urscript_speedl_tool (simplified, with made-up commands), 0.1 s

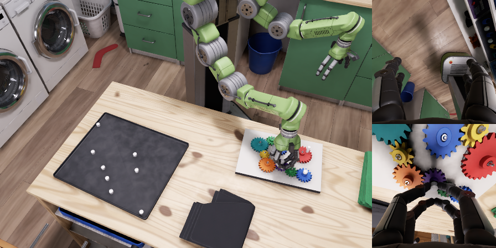R 339 1087 660, 2 97 -26, 100 0 8, 9, tips 18 -12 146, 18 13 145, -18 5 143, -18 -5 143. L 655 1051 1151, 0 100 0, -85 0 -52, 126, tips 18 74 147, 18 -74 147, -18 -74 147, -18 74 147. Base. Camera 1148, -3 78 62, 100 4 0

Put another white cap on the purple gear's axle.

right: speedl(in_tool([0.001, 0.002, 0.017, 0.00, 0.00, 0.00]), a=5)
right: rq_move(255)
right: set_thumb([0.000, 0.030, -0.025])
right: set_index([0.000, -0.035, -0.032])
right: set_middle([0.000, -0.037, -0.031])
right: set_ring([0.000, 0.037, -0.031])
left: speedl(in_tool([0.000, 0.000, 0.000, 0.00, 0.00, 0.00]), a=5)
left: rq_move(0)
left: set_thumb([0.000, 0.000, 0.000])
left: set_index([0.000, 0.000, 0.000])
left: set_middle([0.000, 0.000, 0.000])
left: set_ring([0.000, 0.000, 0.000])
set_base([0.000, 0.000, 0.00])
